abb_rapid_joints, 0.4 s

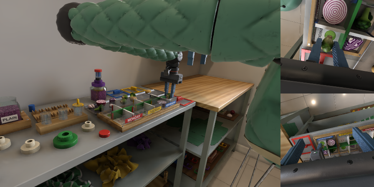R joints 98 38 -79 144 -74 95 -72, 410 -61 1109, 0 0 -100, 0 100 0, 110. L joints 92 16 -101 114 86 -80 10, 573 -138 909, 0 0 -100, 100 2 0, 25. Torso joints 657. Base. Camera 112 603 1164, 65 -71 -29, -72 -69 6
T_ROB_R: MoveAbsJ [97.6,37.7,-78.8,144.1,-74.0,94.5,-72.4], vmax, fine, tool0;
T_ROB_R: g_MoveTo 110.0;
T_ROB_L: MoveAbsJ [91.5,15.6,-101.1,114.2,86.3,-79.8,9.9], vmax, fine, tool0;
T_ROB_L: g_MoveTo 25.4;
Set_torso [657.2];
Set_base [0.0,0.0,0.0];

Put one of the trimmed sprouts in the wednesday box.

T_ROB_R: MoveAbsJ [97.6,37.6,-78.8,144.2,-74.0,94.5,-72.2], vmax, fine, tool0;
T_ROB_L: MoveAbsJ [89.5,15.4,-102.6,113.5,84.1,-78.8,9.9], vmax, fine, tool0;
T_ROB_L: g_MoveTo 24.1;
Set_base [0.0,0.1,0.0];
